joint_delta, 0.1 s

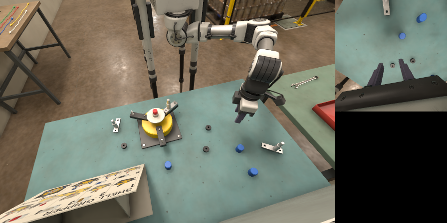R joints -63 96 79 102 82 100 80, 727 107 171, 0 0 -100, 87 -50 0, 42. Torso joints 644. Base. Camera 998 -224 679, -58 10 -81, 24 97 -5

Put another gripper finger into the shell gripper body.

R513494521394531492599500 B500500500
